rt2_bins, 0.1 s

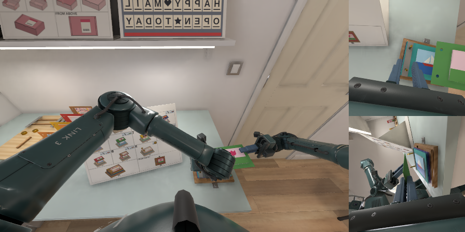R 445 -281 101, -21 97 -15, 2 -15 -99, 4. L 378 -88 93, 49 6 -87, 10 -99 -1, 24. Base. Head 4 39. Camera 115 6 557, 78 5 -63, 7 -100 0

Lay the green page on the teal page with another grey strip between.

0 127 138 127 128 128 128 255 120 129 132 128 128 128 200 128 128 128 128 128
